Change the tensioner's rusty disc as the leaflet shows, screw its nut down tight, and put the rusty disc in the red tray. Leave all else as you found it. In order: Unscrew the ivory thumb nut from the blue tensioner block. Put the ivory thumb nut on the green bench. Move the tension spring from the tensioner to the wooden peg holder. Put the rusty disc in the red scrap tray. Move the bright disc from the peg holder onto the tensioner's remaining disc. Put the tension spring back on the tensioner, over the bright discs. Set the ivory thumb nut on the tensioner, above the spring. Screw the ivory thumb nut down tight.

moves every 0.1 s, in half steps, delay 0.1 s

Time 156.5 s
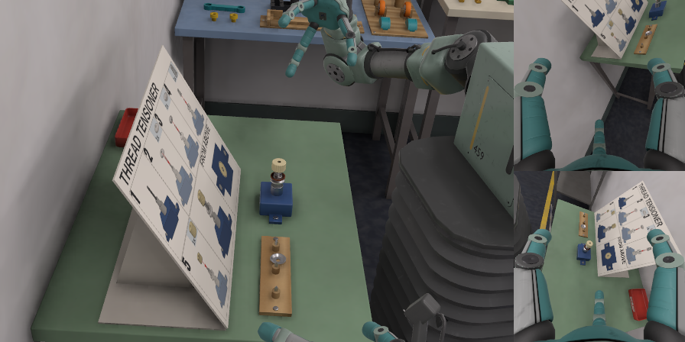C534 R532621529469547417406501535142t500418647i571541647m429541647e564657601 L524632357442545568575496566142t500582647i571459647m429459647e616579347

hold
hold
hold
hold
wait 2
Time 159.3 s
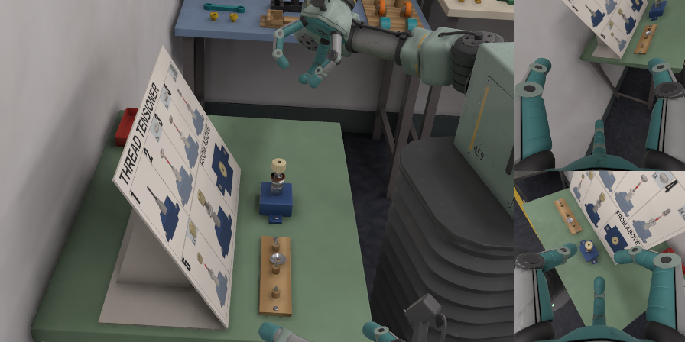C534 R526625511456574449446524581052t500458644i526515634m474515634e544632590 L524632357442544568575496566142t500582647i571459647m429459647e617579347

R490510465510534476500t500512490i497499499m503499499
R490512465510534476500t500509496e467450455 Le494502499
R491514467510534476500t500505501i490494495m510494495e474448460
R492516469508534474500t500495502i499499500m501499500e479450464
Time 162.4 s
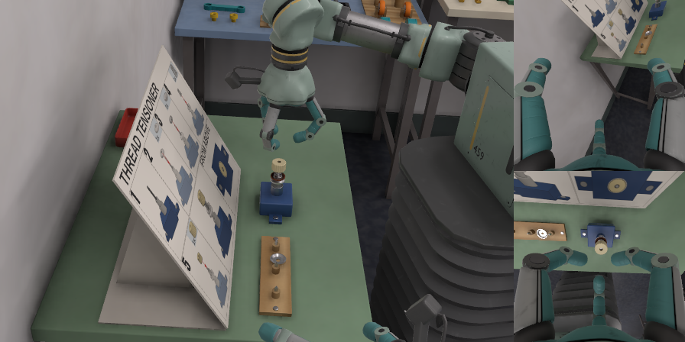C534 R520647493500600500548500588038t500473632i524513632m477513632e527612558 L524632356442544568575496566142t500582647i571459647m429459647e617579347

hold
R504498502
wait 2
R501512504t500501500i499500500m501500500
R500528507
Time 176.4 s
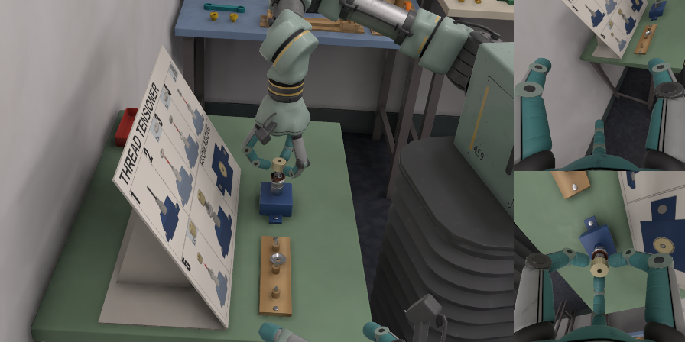C534 R520662493500600500449500586031t500476632i520511632m480511632e531599563 L524632356442544568575496566142t500582647i571459647m429459647e617579347

R501498502500646500500
R501498502500646500500
R501498502500648500500
R504498502500648500500
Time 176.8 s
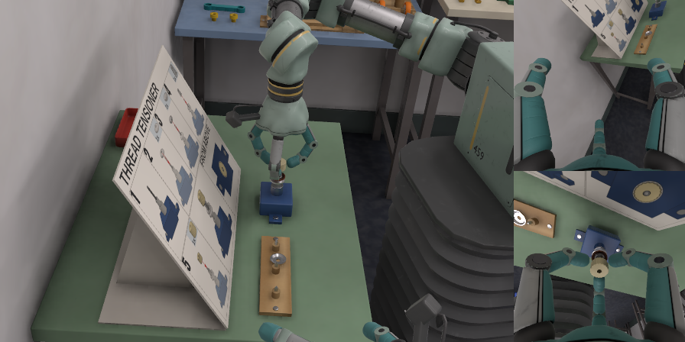C534 R520662493500600500529500596031t500476633i520511632m480511633e530604563 L524632356442544568575496566142t500582647i571459647m429459647e617579347

R504498502500646500500
R504498502500646500500
R502498503500646500500
R501498502500646500500
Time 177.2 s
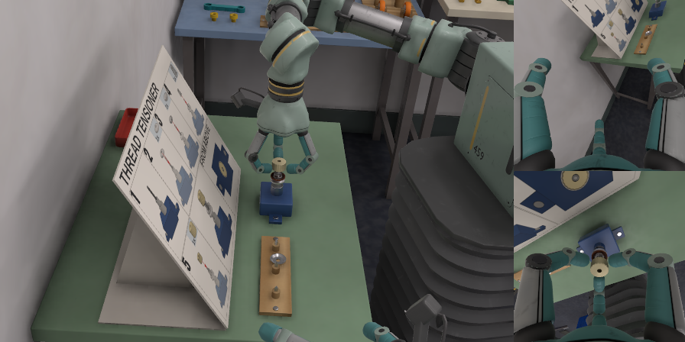C534 R520662493500600500590500544031t500476633i520511632m480511633e529608563 L524632356442544568575496566142t500582647i571459647m429459647e617579347

R501498502500646500500
R501498502500646500500
R501498502500646500500
R501498502500646500500
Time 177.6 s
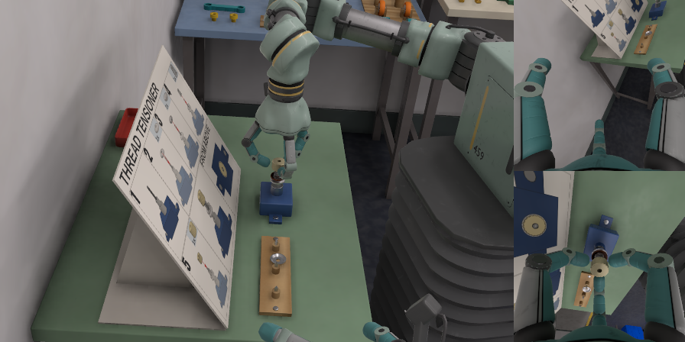C534 R520662493500600500593500464031t500476633i520511632m480511633e528613563 L524632356442544568575496566142t500582647i571459647m429459647e617579347

R502498503499646498500e494540492
R502498503499646498500
R502498503499646498500
R501498502500632500500t500506500i496498500m504498500
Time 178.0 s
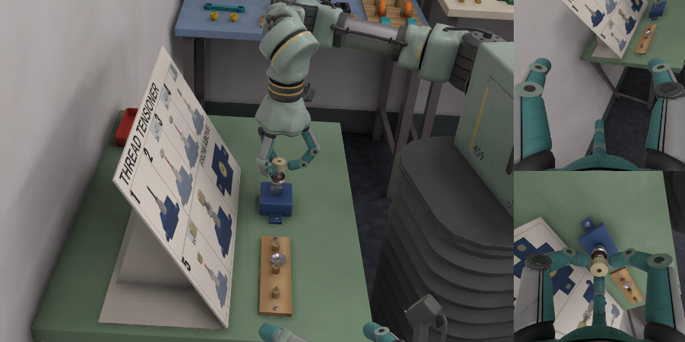C534 R520662493500600500537500407031t500476633i520511632m480511633e528619562 L524632356442544568575496566142t500582647i571459647m429459647e617579347

R501498502500606500500
R503498500500570500500t500505500i496498500m504498500
R504498502500538500500t500504500i496498500m504498500
Rt500504497i493496496m507496496
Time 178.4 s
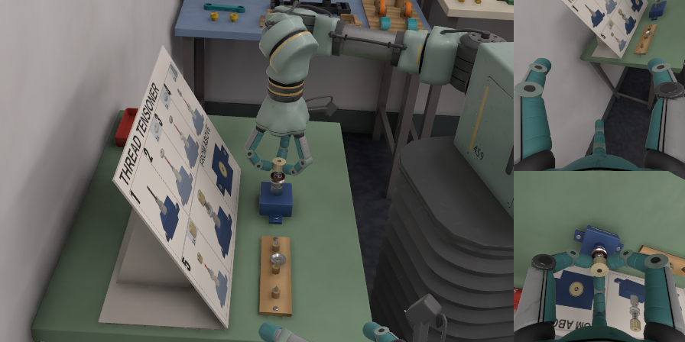C534 R520662493500600499473499404023t500481633i517510632m483510633e527623561 L524632356442544568575496566142t500582647i571459647m429459647e617579347

Rt500509493i487492490m513493490
Rm513493490
Rt500507495i490494492m511494492
Rt500506496i491494493m510494493
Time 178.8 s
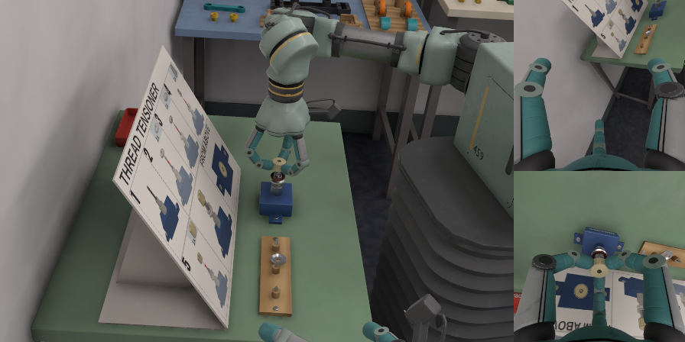C534 R520663493500600500466500406019t500482632i515509631m485509631e527624560 L524632356442544568575496566142t500582647i571459647m429459647e617579347

Ri491495494
R501494502m509495494
hold
Ri492495494
hold
Rt500505497
Ri492495495
Rm508496495
R503496500500494500500
R503496500500466500500
R503496500500430500500
R501494502500394500500
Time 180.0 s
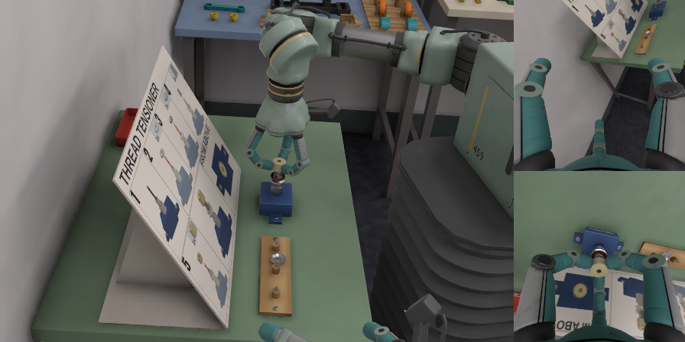C534 R520663493500600500470500404019t500482632i515508631m485508632e527623560 L524632357442544568575496566142t500582647i571459647m429459647e617579347

R501494502500372500500e502470503
R501496502498360501500
R501496502498356501500t500507495i490494493m510495493
R501494502498354501500t500508495i489494492m511494492
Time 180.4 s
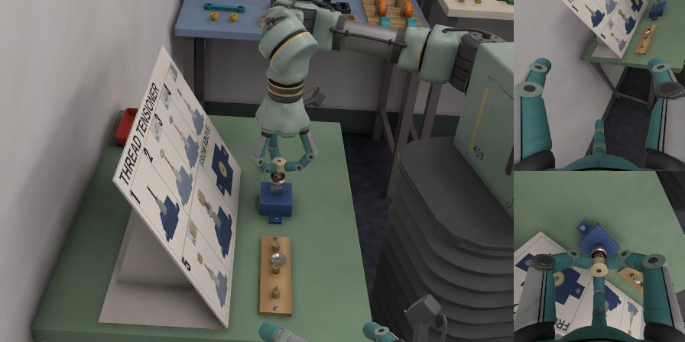C534 R520663493500600500534500406019t500482632i515508632m485508631e527619561 L524632356442544568575496566142t500582647i571459647m429459647e617579347

R501494502500354503500i488493491
R501494502501354502500m511494492
R501494502500354500500t500508495
R501494502500354500500
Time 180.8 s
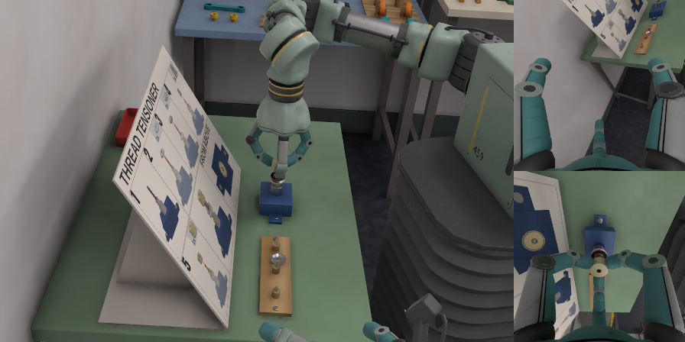C534 R520663493500600500592500461019t500482632i515508632m485508631e528613563 L524632357442544568575496566142t500582647i571459647m429459647e617579347

R501494502498352501500
R501494502498352501500
R501494502498352501500
R500494500500354500500
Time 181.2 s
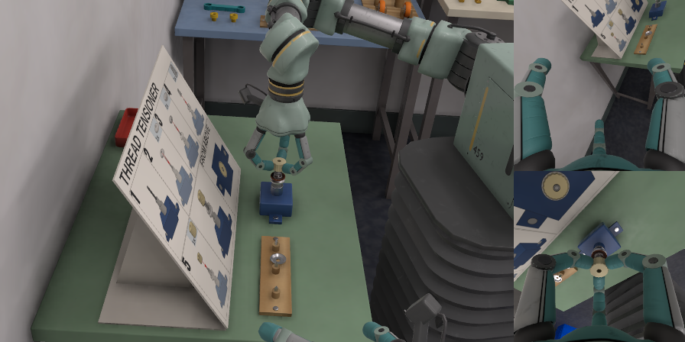C534 R520663493500600500591500541019t500482632i515509632m485508631e529608563 L524632357442544568575496566142t500582647i571459647m429459647e617579347

R500494500500354500500
R502494499498354501500
R502494499498354501500
R503494500498354501500
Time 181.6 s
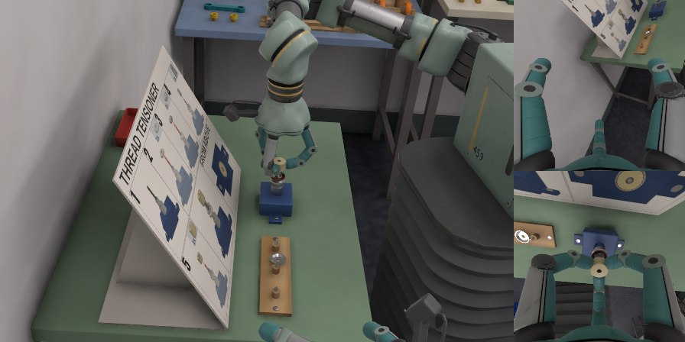C534 R520663493501600500532500595019t500482632i515509632m485508631e530603563 L524632357442544568575496566142t500582647i571459647m429459647e617579347

R503496500500354503500
R503496500498354501500
R503494500500352500500
R503494500500352500500
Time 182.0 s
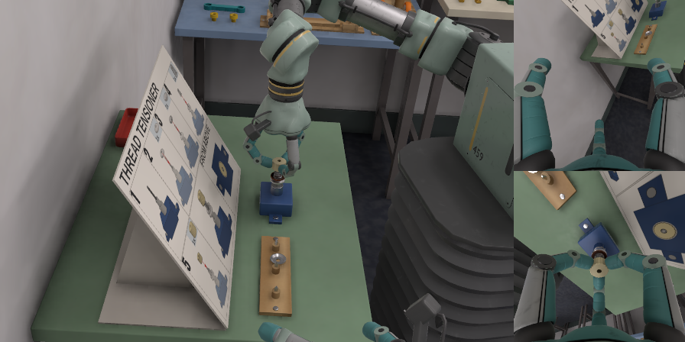C534 R520663493500600500452500588019t500482632i515509632m485508631e531599563 L524632357442544568575496566142t500582647i571459647m429459647e617579347

R503494500501352502500
R503496500498354501500i490492491
R503496500500358500500t500505497i492494494m508495495
R503496500500382500500t500502499i497498498m503498498
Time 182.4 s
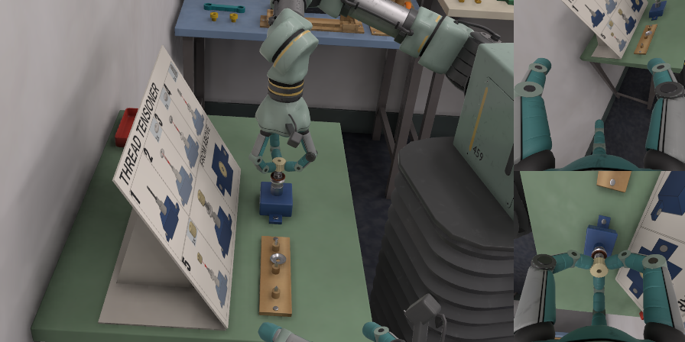C534 R520662493500600500403500524019t500482632i515509631m485508632e532596562 L524632356442544568575496566142t500582647i571459647m429459647e617579347

R503496500500416500500t500499500i500501500m499500500
R503496500500482500500t500498500i502501500m499501500
R502496503500544500500t500497500i503501500m498502500
R502496503500598500500t500496500i504502500m498502500
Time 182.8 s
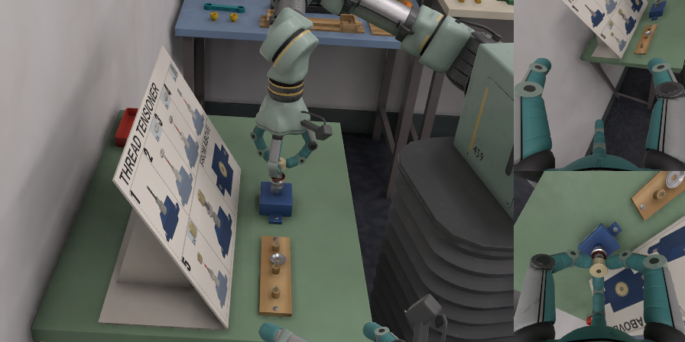C534 R520662493500600500404500471022t500480632i515510632m482508632e533594562 L524632356442544568575496566142t500582647i571459647m429459647e617579347

R502498503500628500500m498502499
R501498502500640500500i502501500
R502500503500644500500m499501500
R501498502500646500500i501500501
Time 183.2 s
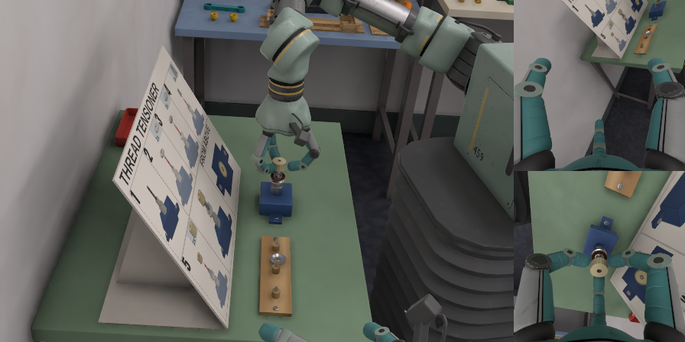C534 R520662493500600500405500532029t500477632i519511632m480511632e532596562 L524632356442544568575496566142t500582647i571459647m429459647e617579347

R502498503500646500500
R501498502500648500500i501501501m499501501
R502498503500646500500e491530501
R501498502500646500500
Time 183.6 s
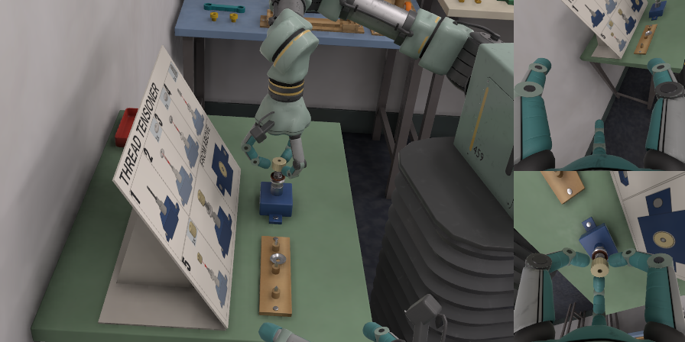C534 R520662493500600500459500591031t500476632i520512633m480511632e531599563 L524632356442544568575496566142t500582647i571459647m429459647e617579347

R502498503500646500500
R501498502500646500500
R501498502500648500500
R503498500500646500500
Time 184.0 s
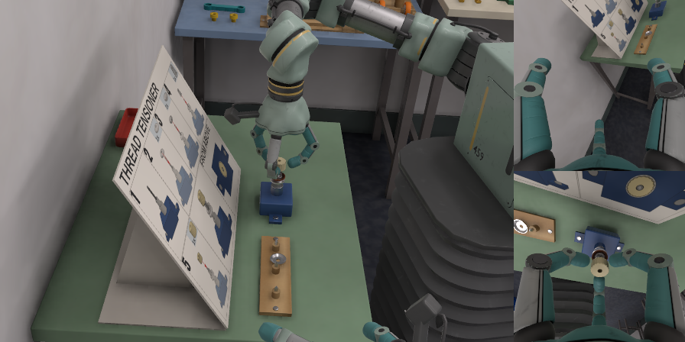C534 R520662493500600500539500592031t500476632i520512633m479512633e530604563 L524632356442544568575496566142t500582647i571459647m429459647e617579347

R502498503500646500500
R502498503500646500500
R502498503500646500500
R501498502500648500500
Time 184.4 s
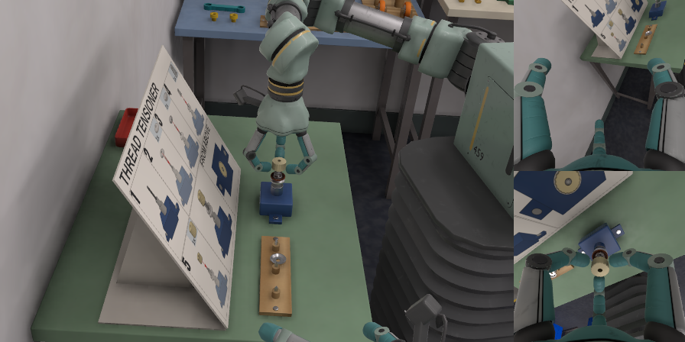C534 R520662493500600500594500534031t500476632i520512633m479512633e529608563 L524632356442544568575496566142t500582647i571459647m429459647e617579347

R503498500500646500500
R503498500500646500500
R501498502500646500500
R502498503500646500500
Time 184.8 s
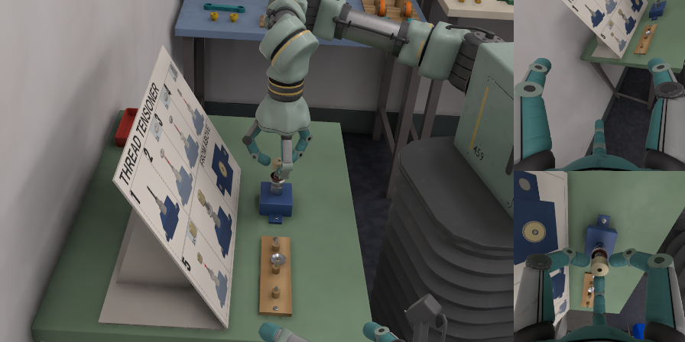C534 R520662493500600500589500454031t500476632i520512633m479512633e528613562 L524632356442544568575496566142t500582647i571459647m429459647e617579347

R502498503500646500500e493542490
R502498503500646500500
R501498502500642500500t500504500i496498500m504498500
R501498502500620500500t500505500i496497500
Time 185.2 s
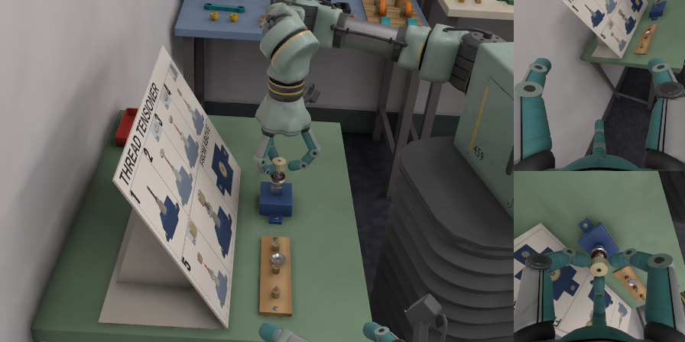C534 R520662493500600500527500404031t500476632i520512633m479512633e527619561 L524632356442544568575496566142t500582647i571459647m429459647e617579347

R501498502500590500500i496497500m505498500
R503498500500552500500t500501501i496497500m505498500
Rt500502498i494497496m505497496
Rt500508494i488494491m511493491
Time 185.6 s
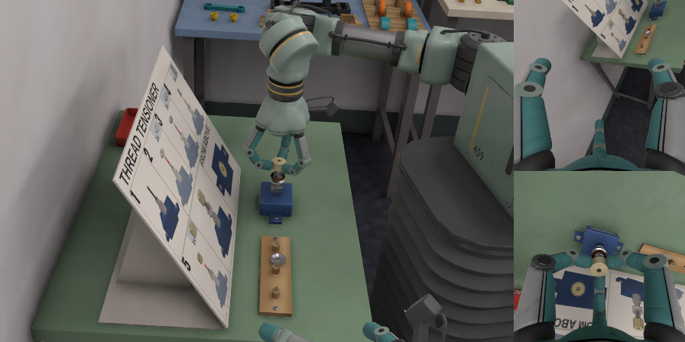C534 R520662493500600500470500405022t500480633i516509633m484510633e527623560 L524632356442544568575496566142t500582647i571459647m429459647e617579347

Rt500510493i487493489m513492489
R502496503i488493491m512493491
Rt500508495
R502496503498482501500
R502496503498450501500
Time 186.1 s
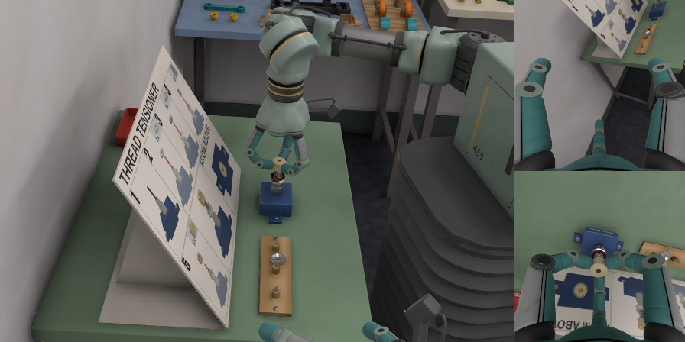C534 R520662493500600500467500406019t500481631i514508631m485509631e527623560 L524632356442544568575496566142t500582647i571459647m429459647e617579347

R501496502500412500500
R501494502500382500500
R501494502500364500500
R501494502498356501500t500510494i487492490m513492490
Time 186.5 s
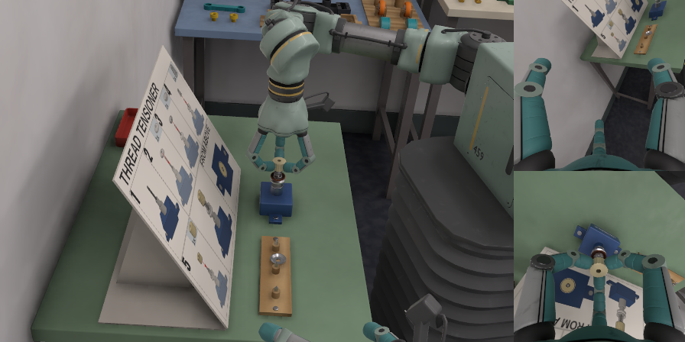C534 R520662493500600500505500400019t500481631i515508631m485509631e527620561 L524632356442544568575496566142t500582647i571459647m429459647e617579347

R501496502498354501500i486492490
R501496502498354501500
R501494502500354500500
R501496502501354502500i487492490
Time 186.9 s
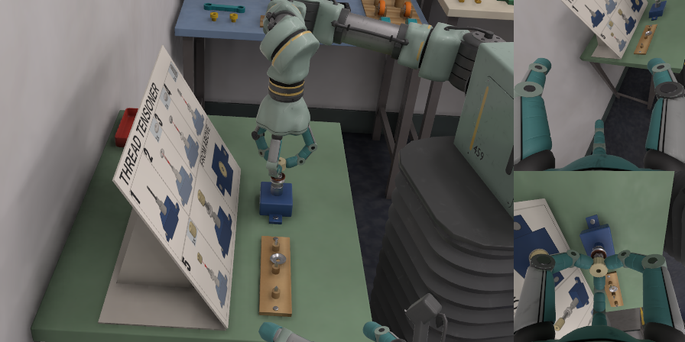C534 R520662493500600500576500435019t500481631i515508631m485509631e528614562 L524632357442544568575496566142t500582647i571459647m429459647e617579347

R500496500500354503500
R500494500498354501500
R500494500498354501500
R500496500500354500500
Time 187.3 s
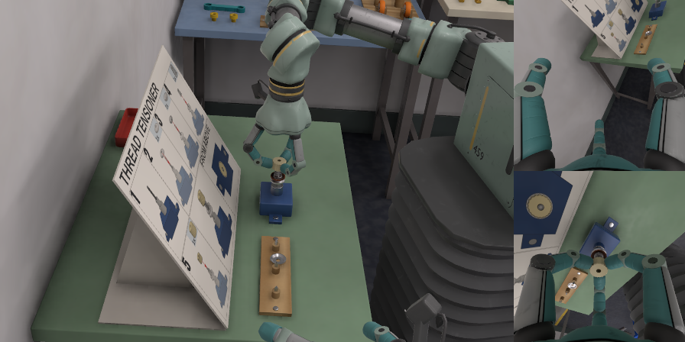C534 R520662493500600500599500511019t500482631i515508631m485509631e529609563 L524632357442544568575496566142t500582647i571459647m429459647e617579347

R500496500498354501500t500509494m512492491
R500496500500352500500
R502494499498352501500
R502496499498352501500
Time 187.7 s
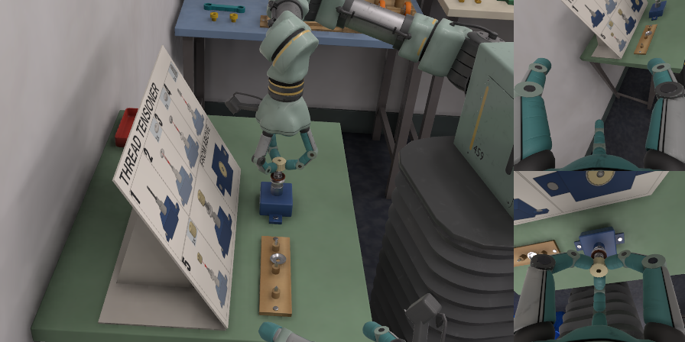C534 R520662494500600500559500580019t500482631i515508631m485509631e530604563 L524632357442544568575496566142t500582647i571459647m429459647e617579347

R502494499498354501500
R502496499498354501500i488492491
R502496499501354502500
R502496499501352502500
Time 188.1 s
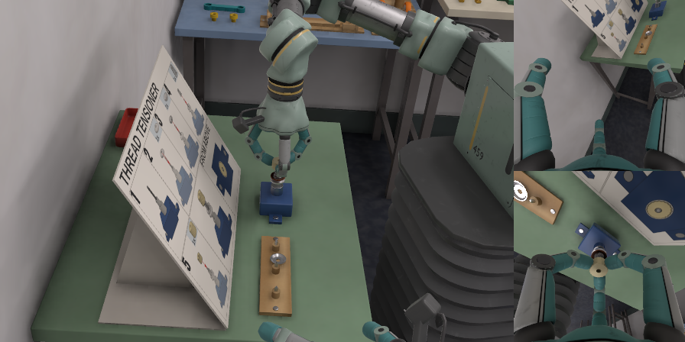C534 R520662493500600499481501598019t500482631i515509631m485509631e531600563 L524632357442544568575496566142t500582647i571459647m429459647e617579347

R502496499501352502500
R502496499500354500500m511492491
R503496500500354500500
R503496500500354500500
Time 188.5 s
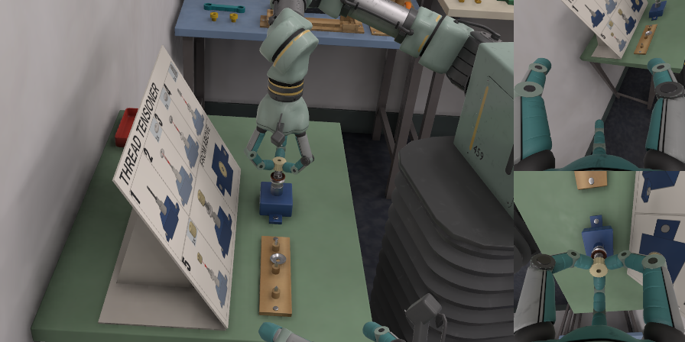C534 R520662493500600500415500553019t500482631i515509631m485509631e532596562 L524632357442544568575496566142t500582647i571459647m429459647e617579347

R503496500500368500500t500504497i494496496m506496496
R503496500500394500500t500501500i499500500m501500500
R503496500500448500500t500498500i501501500m499501500
R504496502500514500500t500497500i503501500m498502500
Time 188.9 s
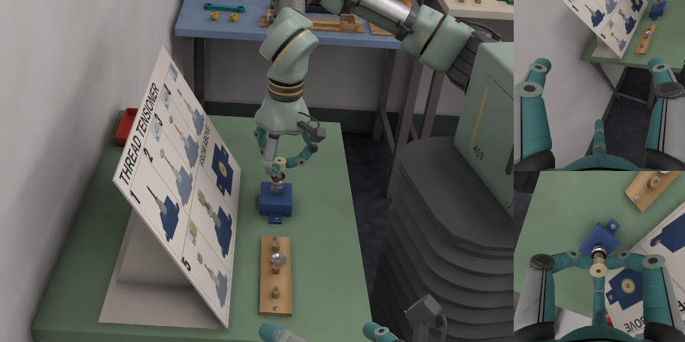C534 R520662493500600500402500480020t500481631i515509632m484509632e533594562 L524632356442544568575496566142t500582647i571459647m429459647e617579347

R504498502500574500500t500496499i504501499m498502499
R502498503499614498500i503501500
R502498503499634498500t500499500m499501500
R501498502500644500500m499500500
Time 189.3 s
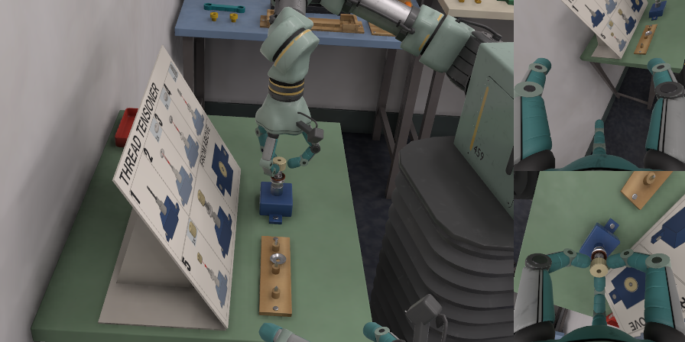C534 R520662493500600500400500503027t500477631i518510631m482511631e533594562 L524632356442544568575496566142t500582647i571459647m429459647e617579347

R501498502500646500500i501501500e491526501
R501498502500648500500t500499501i502501501m498500501
R502498503500646500500
R502498503500646500500i501501501m499501501
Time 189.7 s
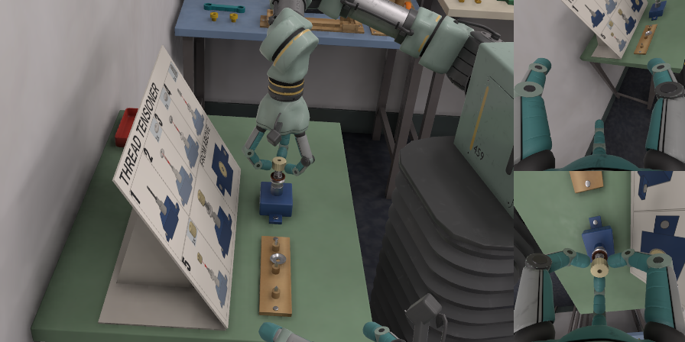C534 R520662493500600500433500574029t500477631i519511632m481511632e532598563 L524632356442544568575496566142t500582647i571459647m429459647e617579347

R502498503500646500500
R501498502500646500500
R501498502500646500500
R501498502500646500500m499500500
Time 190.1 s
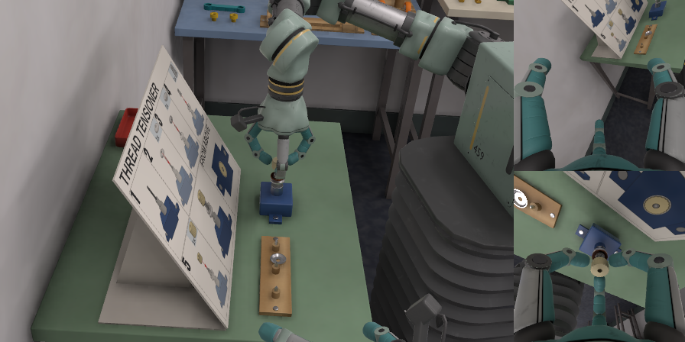C534 R520662493500600500509500600031t500476632i520512633m480512632e531602563 L524632356442544568575496566142t500582647i571459647m429459647e617579347

R501498502500646500500
R502498503500648500500
R502498503500648500500
R504498502500646500500
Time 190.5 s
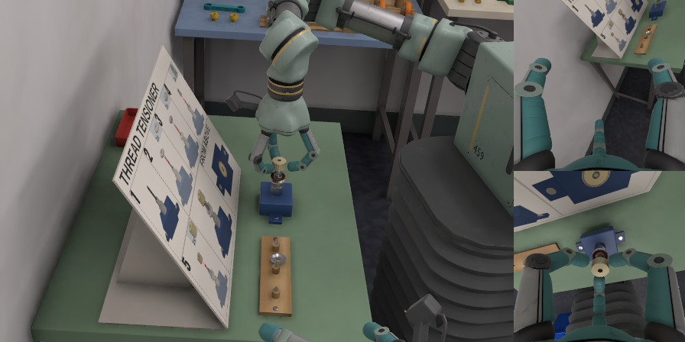C534 R520662493500600500579500561031t500476632i520512633m479512632e530605563 L524632356442544568575496566142t500582647i571459647m429459647e617579347

R503498500500646500500
R503498500500646500500
R501498502500646500500
R501498502500646500500e493538493
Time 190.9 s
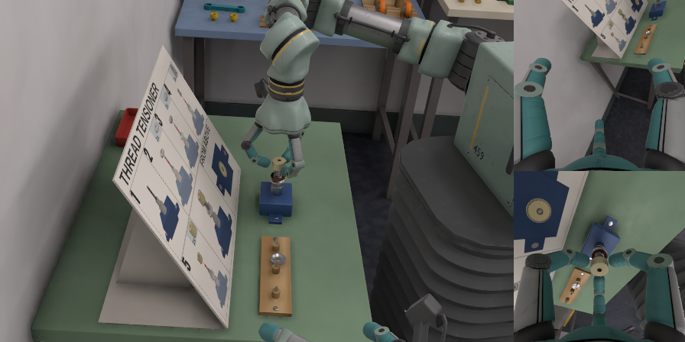C534 R520662493500600500599500483031t500476632i520512633m479512632e529610563 L524632356442544568575496566142t500582647i571459647m429459647e617579347

R501498502500646500500
R502498503499646498500
R502498503499646498500
R502498503500646500500
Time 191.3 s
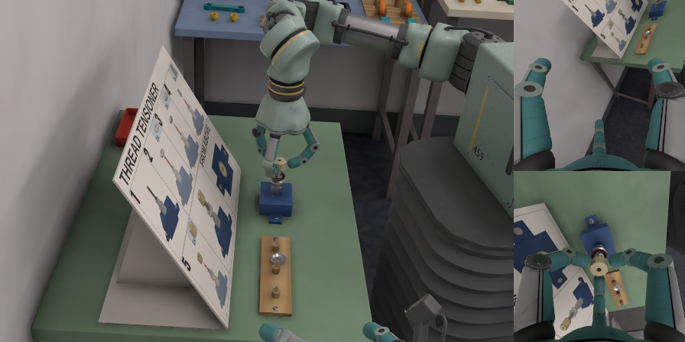C534 R520662493500600500555500416031t500476632i520512633m479512632e528616562 L524632356442544568575496566142t500582647i571459647m429459647e617579347

R501498502500632500500t500505500i496497500m504498500
R501498502500606500500
R501498502500570500500i496497500m504498500
R502498503500538500500t500498500i496498500m504498500
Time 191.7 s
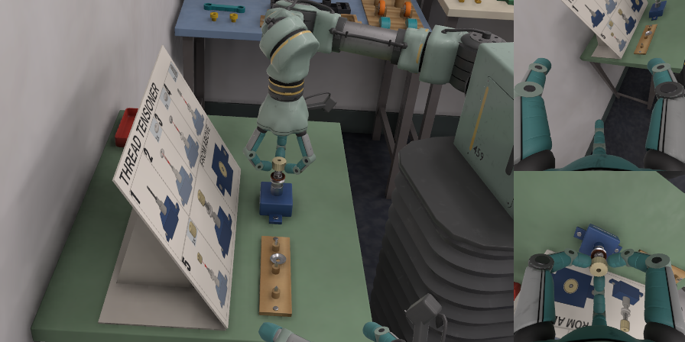C534 R520662493500600500482500402025t500479632i518510633m481511633e527621561 L524632356442544568575496566142t500582647i571459647m429459647e617579347

Rt500501499i496498498m503498498
Rt500506496i491495493m508495494
Rt500508495i489494491m510494492
Rt500506497i490495493m509495494
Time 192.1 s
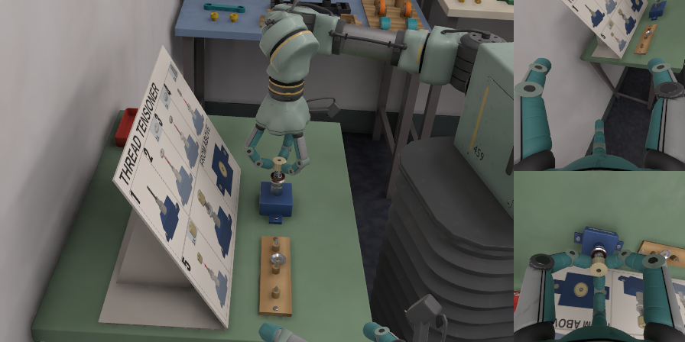C534 R520662493500600500466500406020t500481631i515508632m484509632e527622560 L524632356442544568575496566142t500582647i571459647m429459647e617579347

Rt500507497i489494493m510494493
Rt500508496i487493491m512493492
R501496502500482500500t500506497i489494493m510494494
R501496502500448500500t500505497i491495494m509495494
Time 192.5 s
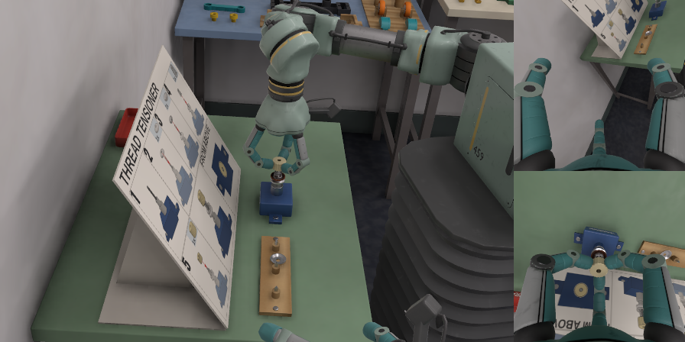C534 R520662493500600500466500406019t500482631i515508632m485509631e527622561 L524632356442544568575496566142t500582647i571459647m429459647e617579347

R501496502500410500500t500504498m508496495
R501496502498380501500i492496495
R501496502498364501500
R501496502498358501500t500505497
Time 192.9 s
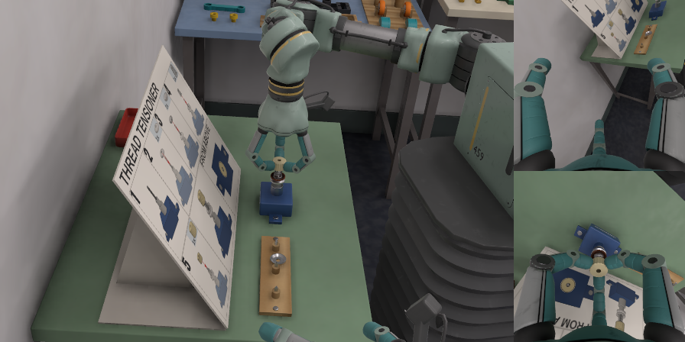C534 R520662493500600500505500400019t500481631i515508632m485508631e527619561 L524632356442544568575496566142t500582647i571459647m429459647e617579347

R501496502500356500500t500506497i491495494m509496495
R501496502500354500500i490495493m509496494
R501496502500354500500
R501496502498354501500i490495494e505472504
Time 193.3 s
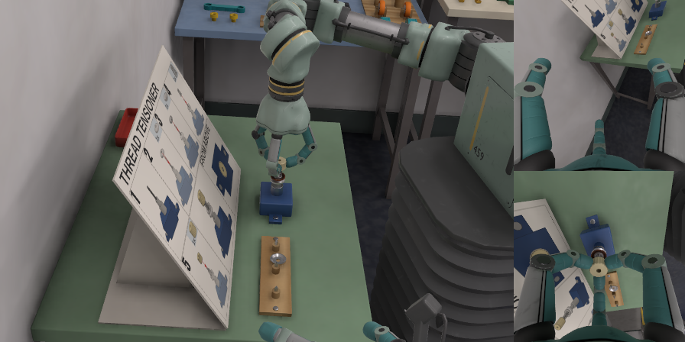C534 R520662493500600500576500435019t500481631i515508632m485509631e528613562 L524632357442544568575496566142t500582647i571459647m429459647e617579347

R501496502498354501500
R500496500498352501500
R500496500501352502500
R500496500501352502500
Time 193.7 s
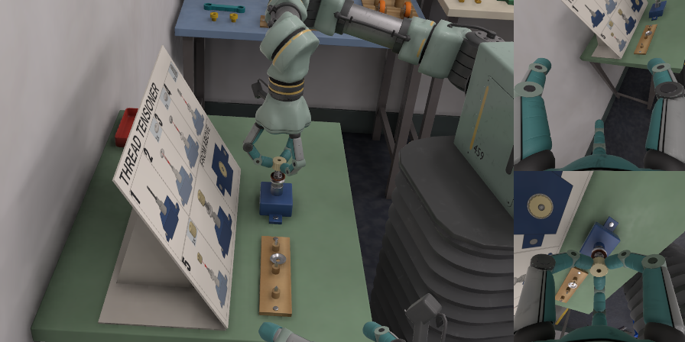C534 R520662493500600499599500511019t500482631i515508632m485509631e529608563 L524632357442544568575496566142t500582647i571459647m429459647e617579347

R502496499500354500500
R502496499500354500500
R502496499500354500500
R503496500498354501500
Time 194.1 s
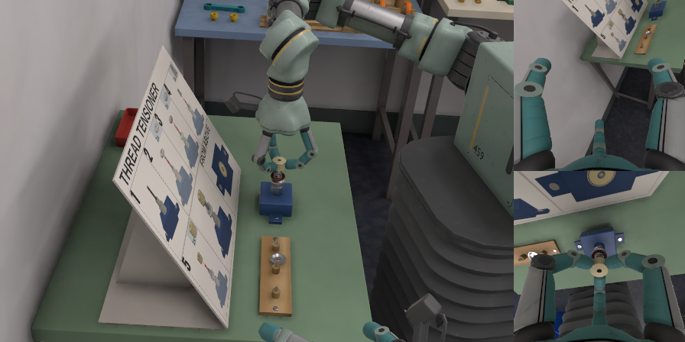C534 R520662493500600500559500581019t500482631i515509632m485509631e530603563 L524632357442544568575496566142t500582647i571459647m429459647e617579347

R503496500498354501500
R503496500500354500500
R503496500500352500500
R503496500500352500500
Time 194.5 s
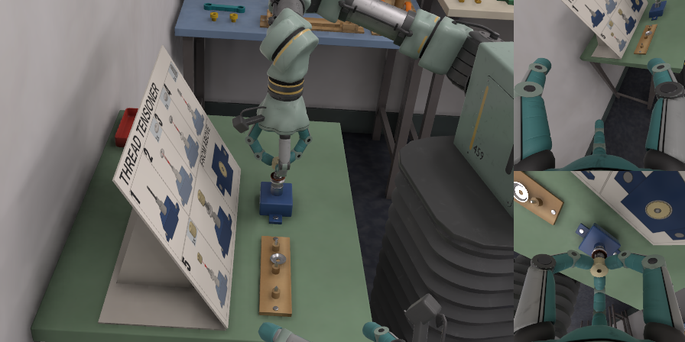C534 R520662493500600500481500598019t500482631i515509632m485509631e531599563 L524632356442544568575496566142t500582647i571459647m429459647e617579347

R503496500500352500500
R503494500500354500500
R503494500500354500500
R503492500498354501500
